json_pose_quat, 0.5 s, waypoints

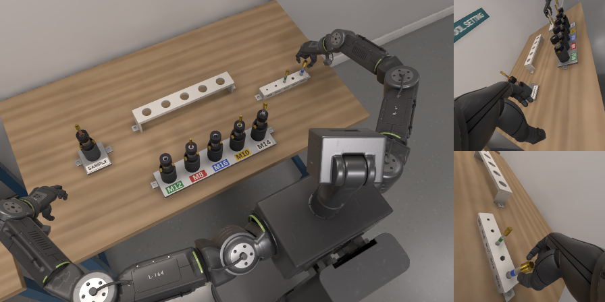R 616 -422 100, 0 0 -100, 87 50 0, 16, tips 12 20 104, 12 59 105, 5 37 62, -8 34 55, -18 33 50. L 444 564 202, 0 0 -100, -70 71 0, 51, tips 13 -8 105, 20 -71 105, 5 -71 106, -8 -34 56, -18 -33 50. Base. Camera -79 367 1284, 38 -26 -89, -48 -87 5
{"right": {"position": [0.616, -0.422, 0.100], "rotation": [0.001, 0.500, 0.866, 0.000], "gripper": 0.016, "thumb": [0.012, 0.020, 0.104], "index": [0.012, 0.059, 0.105], "middle": [0.005, 0.037, 0.062], "ring": [-0.008, 0.034, 0.055], "little": [-0.018, 0.033, 0.050]}, "left": {"position": [0.444, 0.564, 0.202], "rotation": [0.000, 0.381, -0.925, 0.001], "gripper": 0.051, "thumb": [0.013, -0.008, 0.105], "index": [0.020, -0.071, 0.105], "middle": [0.005, -0.071, 0.106], "ring": [-0.008, -0.034, 0.056], "little": [-0.018, -0.033, 0.050]}, "base": [0.000, 0.000, 0.000]}

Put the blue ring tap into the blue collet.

{"right": {"position": [0.613, -0.423, 0.100], "gripper": 0.007, "thumb": [0.013, 0.026, 0.104], "index": [0.013, 0.053, 0.105]}, "left": {"thumb": [0.013, -0.007, 0.105], "middle": [0.005, -0.072, 0.106], "little": [-0.018, -0.033, 0.049]}}
